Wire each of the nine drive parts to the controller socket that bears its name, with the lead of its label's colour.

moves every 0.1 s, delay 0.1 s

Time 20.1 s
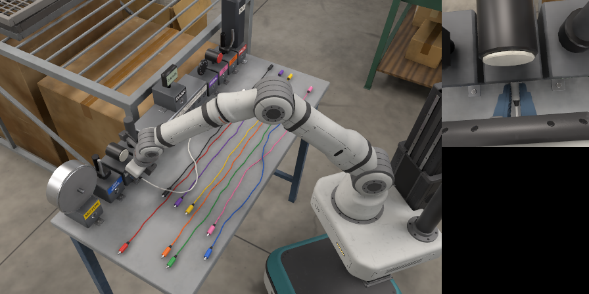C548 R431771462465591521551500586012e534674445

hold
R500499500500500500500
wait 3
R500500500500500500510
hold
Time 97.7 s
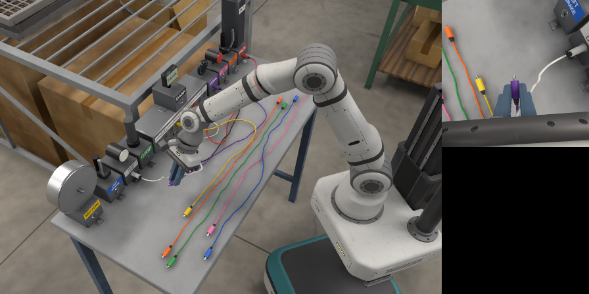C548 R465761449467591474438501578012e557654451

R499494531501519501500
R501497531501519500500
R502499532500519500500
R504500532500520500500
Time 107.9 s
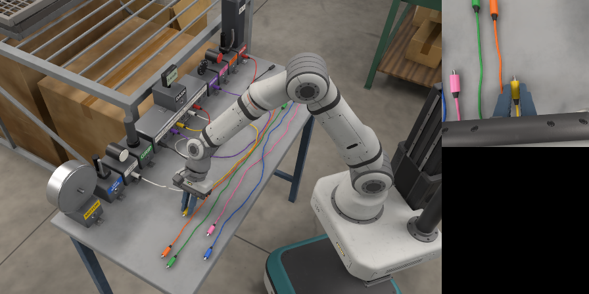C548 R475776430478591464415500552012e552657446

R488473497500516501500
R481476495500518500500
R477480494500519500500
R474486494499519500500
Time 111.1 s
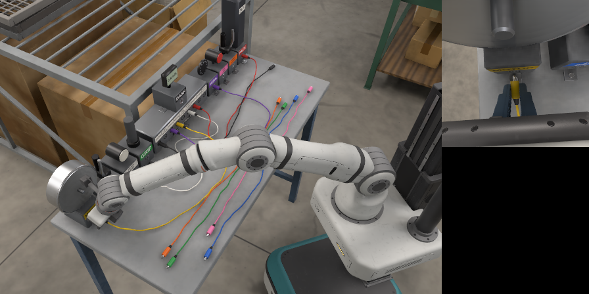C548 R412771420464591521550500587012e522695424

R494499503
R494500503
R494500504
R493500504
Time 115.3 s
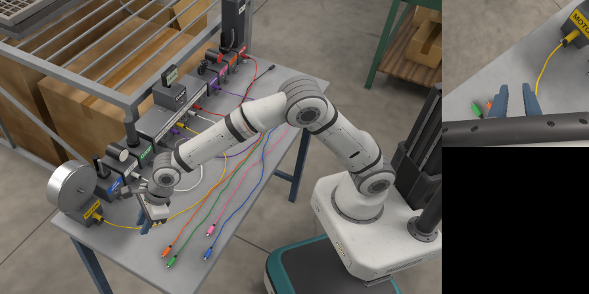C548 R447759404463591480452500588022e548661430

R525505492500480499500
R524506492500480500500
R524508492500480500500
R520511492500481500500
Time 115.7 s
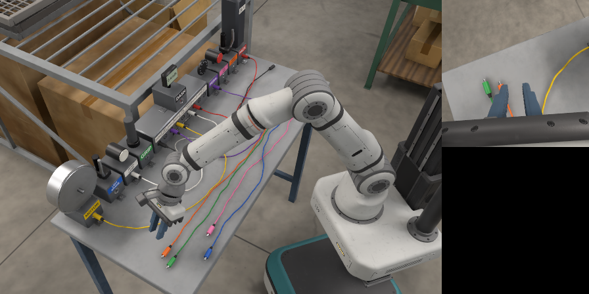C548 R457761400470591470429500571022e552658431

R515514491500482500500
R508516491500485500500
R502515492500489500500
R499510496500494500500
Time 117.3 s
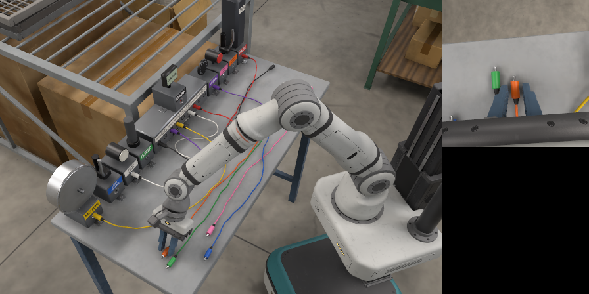C548 R462776396479591464414500550022e545664429

R500502500
hold
R500500500500500500478
hold
hold
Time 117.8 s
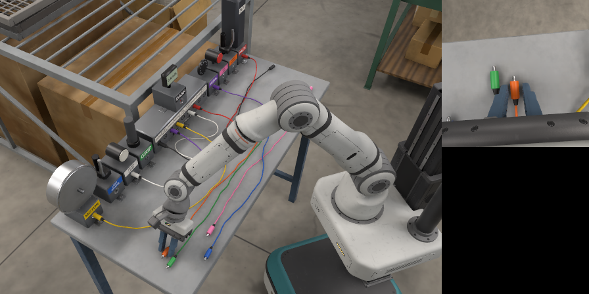C548 R462777396479591464414500550022e544664429

hold
hold
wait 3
R500490500500501500500
R500479501500503500500
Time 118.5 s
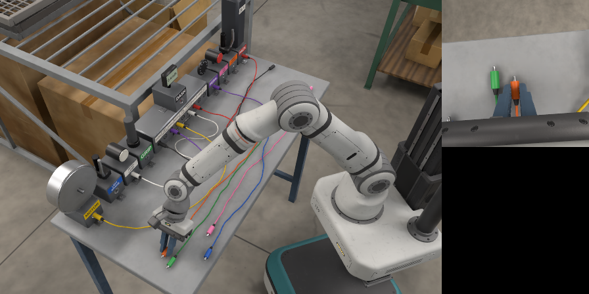C548 R462777395479591464414500550012e544664429

R499464506500505500500
R499457513500508500500
R497461529500511500500
R495471545500514500500
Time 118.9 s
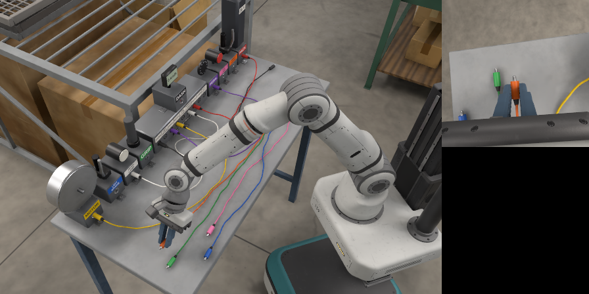C548 R462765398477591465417500556012e550659431

R494480555500515500500
R494484558500516500500
R497487558500516500500
R499489559500516500500
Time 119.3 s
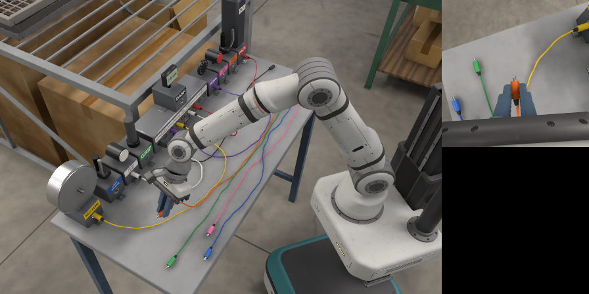C548 R460755418470591470431500572012e556654438

R503492560501516500500
R507495560501516500500
R511498559501516500500
R514499558500516500500
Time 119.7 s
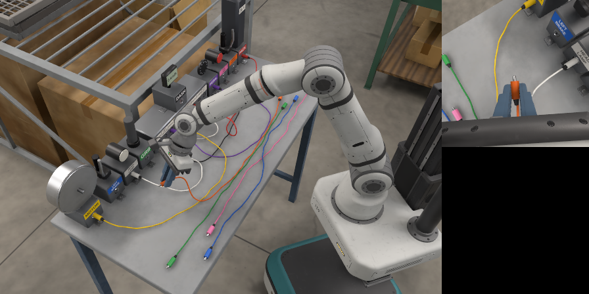C548 R460752442464591478448500586012e560652446

R516501558500516500500
R518503557500516500500
R520505556501515500500
R521506556501515500500
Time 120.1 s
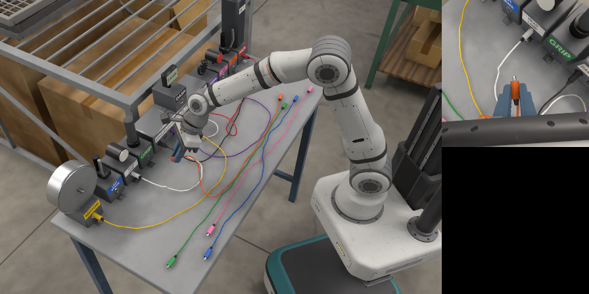C548 R467752466460591486469501595012e565650453

R522507556501515500500
R523507556500516500500
R523507555500516500500
R523506555500516500500
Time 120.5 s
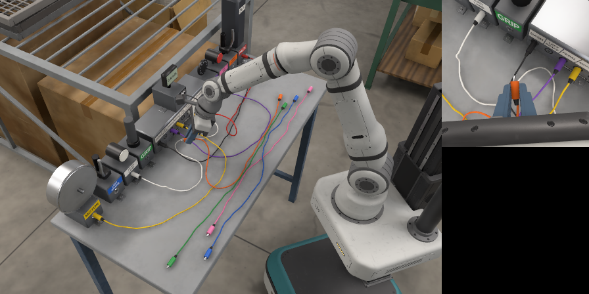C548 R475755488458591495490500599012e569649460

R523507555501515499500
R523507556501515499500
R523507556501515500500
R523507556500516500500
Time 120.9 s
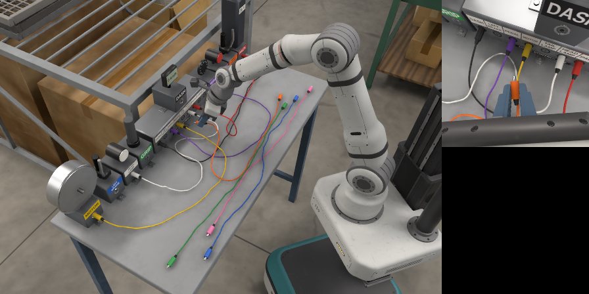C548 R484758511458591505512500599012e571650467

R523507555500516500500
R523507555500515500500
R521508553501514500500
R517509549501514500500
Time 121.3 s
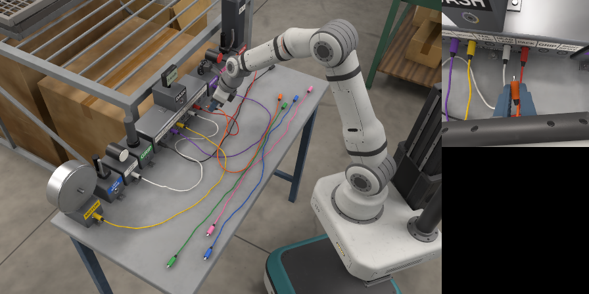C548 R494761534460591513533501594012e572653476

R507512538501511500500
R497515528500508500500
R490515518500505500500
R488513511500503500500
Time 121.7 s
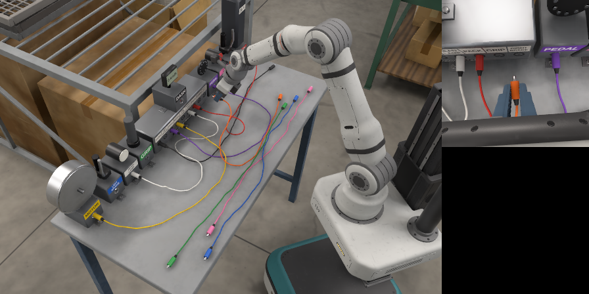C548 R497765550463591520547500588012e570658484

R491508504
hold
hold
hold
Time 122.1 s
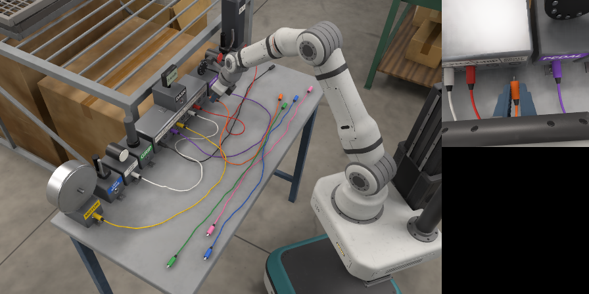C548 R494769553463591521550500587012e566661487

hold
R496499504500500499500
R492499507
R490500507500500499500
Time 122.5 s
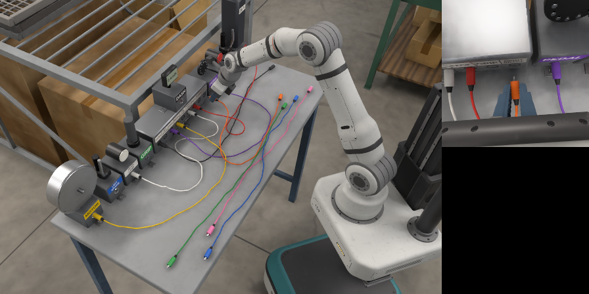C548 R493769554464591521550500587012e566661487

R492500506
R494499504
R494499504
R494500503
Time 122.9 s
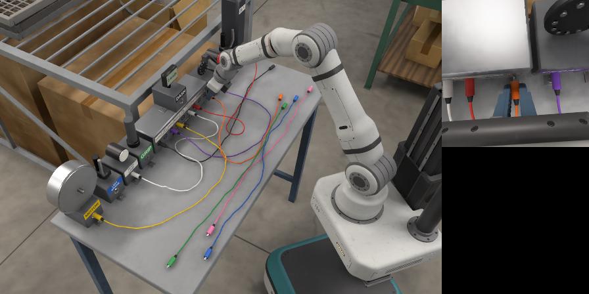C548 R490769556464591521550500587012e564664489

R494500504500500500500
R492499504
R491499505
R490499506
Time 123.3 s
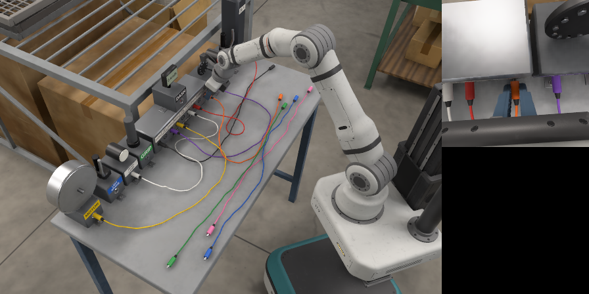C548 R488769557466592520550500587012e563665490

R491499505
R494499503
R497499502
R499499500
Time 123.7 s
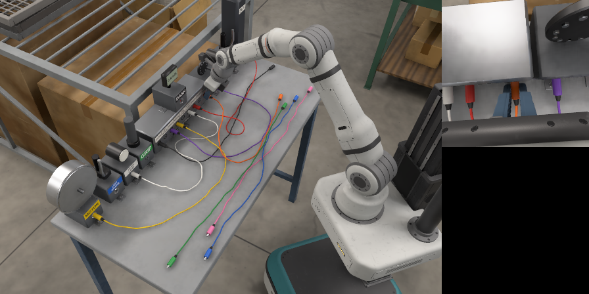C548 R488769557466592520550500587012e562666490

R501499499
hold
R501499499500500500500
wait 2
R501499499500500500510
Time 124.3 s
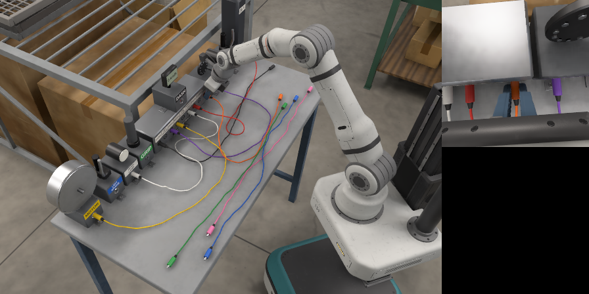C548 R488769557465591521550500587012e562665489

hold
hold
hold
R501500500
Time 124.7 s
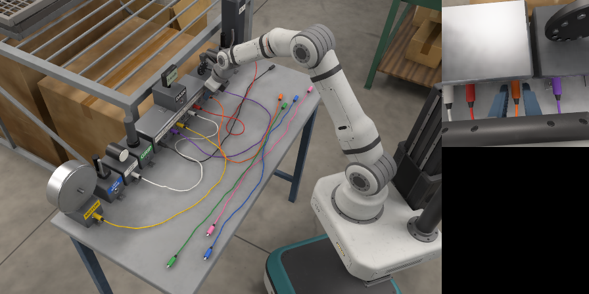C548 R488769557465591521550499587022e563665489

R504493498500501500500
R508485496500503500500
R517477494500507500500
R526474495500512500500
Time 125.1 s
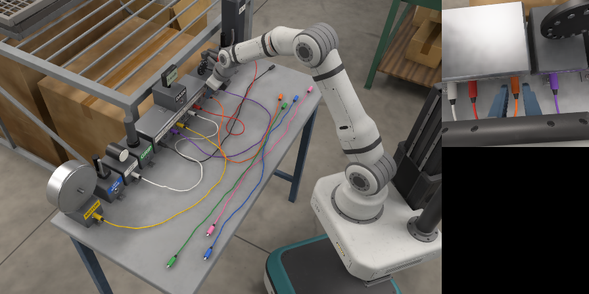C548 R490765556465591522553500585022e564663488

R532480498500516500500
R535489501500517500500
R535496503500518500500
R536497503500518500500
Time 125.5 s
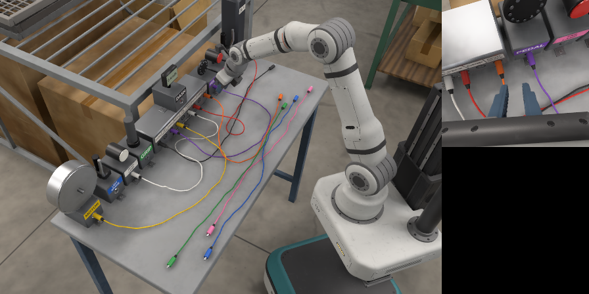C548 R503758555471591529570500572022e572655482

R536497504500518500500
R536498504500518500500
R536499504500519500500
R536500503500519500500
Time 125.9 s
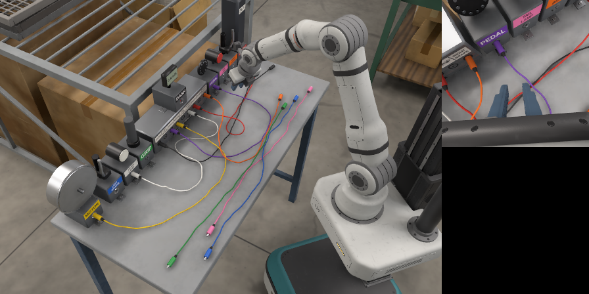C548 R518757557479591536586500552022e578651479

R535500503500519500500
R535502503500518500500
R536503504500518500500
R536503504500519500500
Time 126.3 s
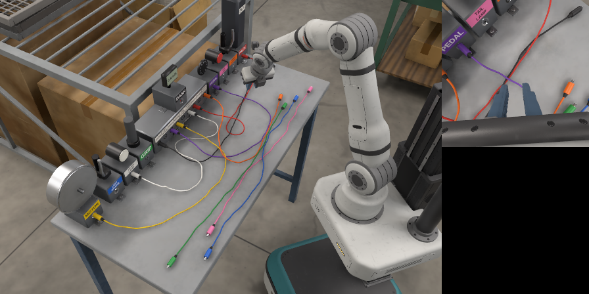C548 R532758558488591540596500528022e583649476

R536504504500519500500
R535505503500518499500
R535506504500518500500
R534507504500519500500
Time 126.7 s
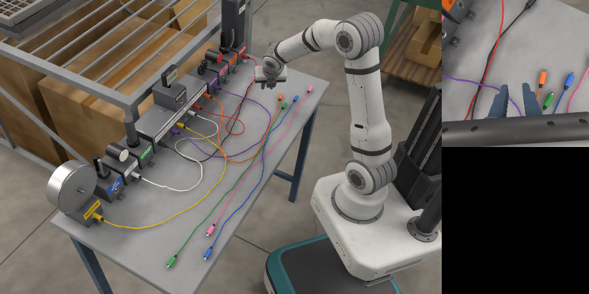C548 R547760560499591542600500502022e586648476

R531511505500518500500
R525515506500516499500
R516517508500512499500
R508516507500508500500
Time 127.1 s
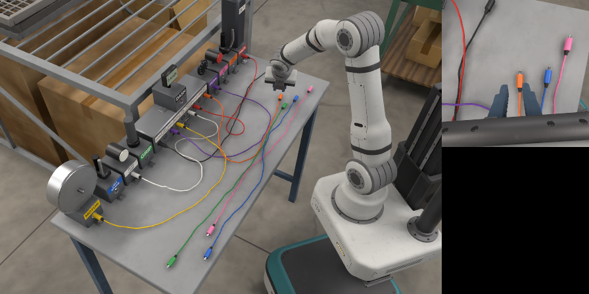C548 R559765562510591541597500478022e588648479

R503510504500504500500
hold
hold
hold
hold
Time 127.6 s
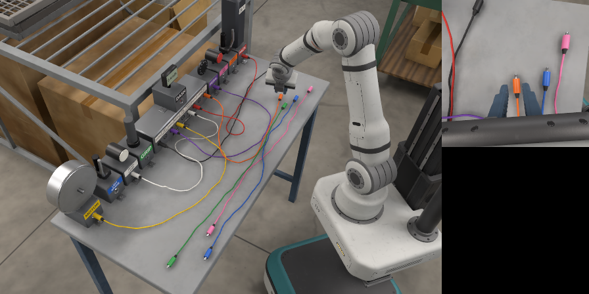C548 R560768564512591540596500473022e586651483

R501506501
R502512502500501500500
R502515503
R501514502
R501511501
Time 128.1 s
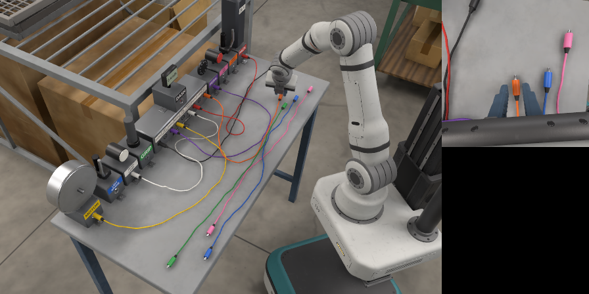C548 R560772565512591540596500472022e585652485

R501510500
R501509500
R500508499
R500505500
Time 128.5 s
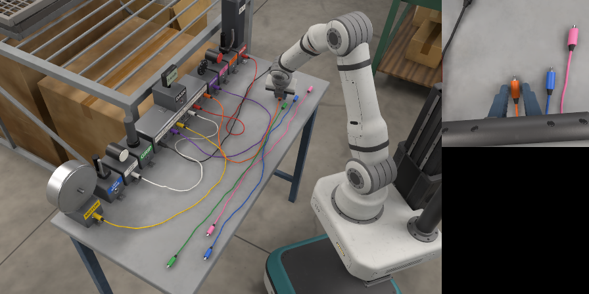C548 R561776565512591540596500472022e584654488

hold
R500500500
R500500500500501500478
hold
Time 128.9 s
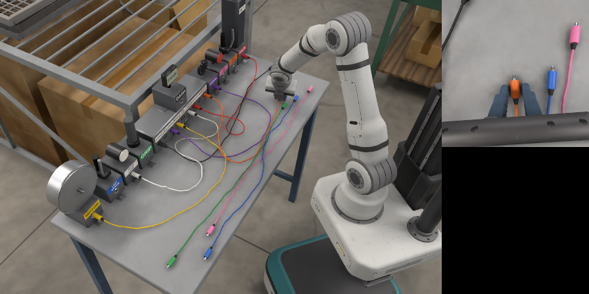C548 R561777565512591540596500472022e583654488

hold
hold
hold
hold
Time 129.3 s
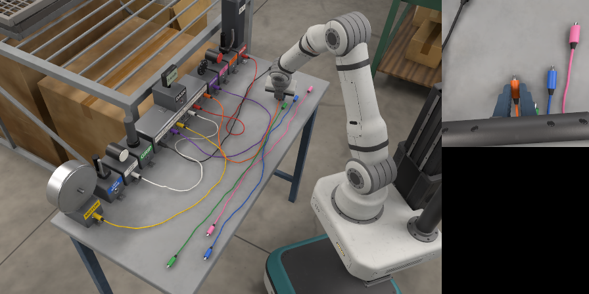C548 R561777565512591540596500471012e583654488

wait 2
R500492500500497500500
R499483501500493500500
R496474504500489500500
R493472508500485500500
R489474513500483500500
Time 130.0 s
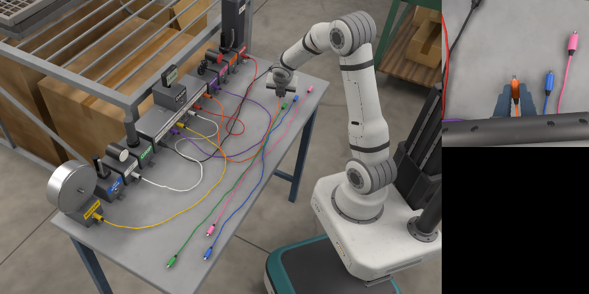C548 R560772565509591541598500479012e586652485

R486479516501481500500
R483484519501481500500
R482487519501481500500
R482490519500481500500
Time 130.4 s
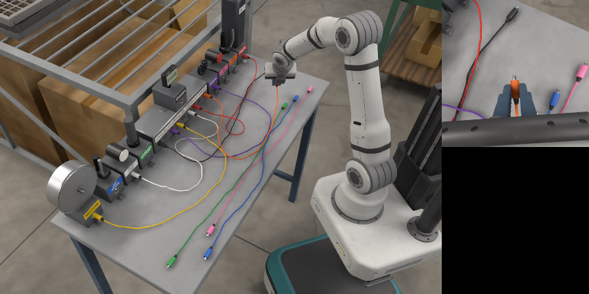C548 R555763571498591542600500505012e588650483

R481492519500481500500
R481494520500481500500
R482497520500481500500
R482499520500481500500
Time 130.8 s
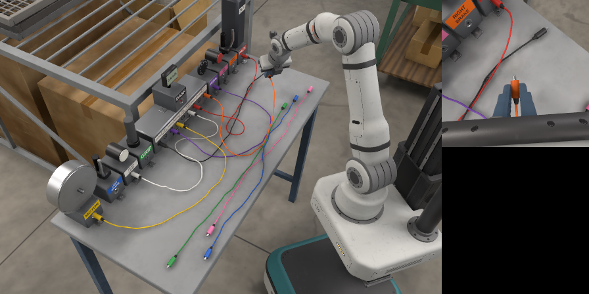C548 R547759579487591540595500531012e587653488

R482502520501481500500
R482504521501481500500
R482506521500481500500
R482508521500481500500
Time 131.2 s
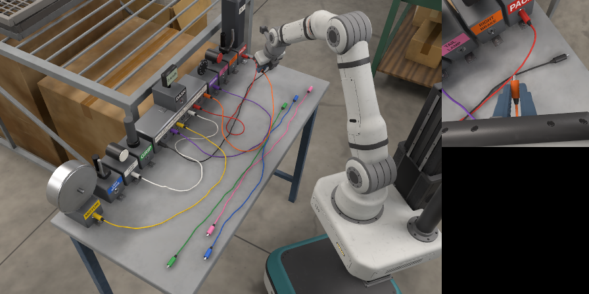C548 R539760587477590536584500555012e585658495

R482509520500481500500
R482511519501482500500
R481512519501483500500
R481514517500485500500
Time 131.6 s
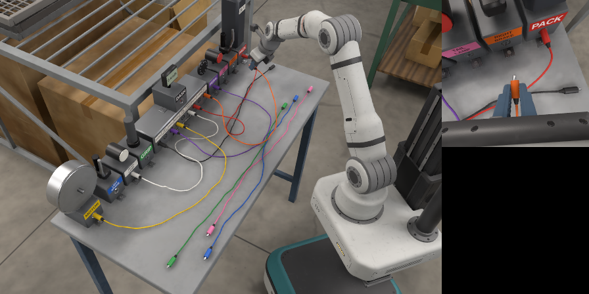C548 R532763595468591528567500575012e583666504

R482515515500488500500
R484514511500491500500
R486512508500494500500
R492506504
